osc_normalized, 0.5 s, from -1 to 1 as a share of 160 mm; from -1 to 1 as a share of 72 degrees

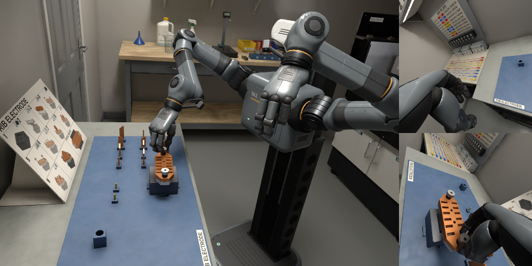R 544 -31 125, 0 0 -100, 91 41 0, 15, tips 16 30 123, 25 63 124, 6 62 124, -14 43 56. L 473 355 375, -1 0 -100, -88 -47 1, 35, tips 17 -21 124, 26 -72 125, 6 -72 124, -13 -40 67. Base. Camera 939 779 650, -49 -74 -45, -85 51 9

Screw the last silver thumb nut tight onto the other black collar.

[0.000, 0.000, 0.000, 0.000, 0.000, 0.000, 0.50, -0.046, -0.151, 0.043, 0.007, 0.091, 0.023, 0.000, 0.084, 0.021, 0.000, 0.000, 0.000, 0.000, 0.000, 0.000, 0.000, 0.000, 0.000, 0.28, 0.000, 0.000, 0.000, 0.000, 0.000, 0.000, 0.000, 0.000, 0.000, 0.000, 0.000, 0.000, 0.000, 0.000, 0.000]
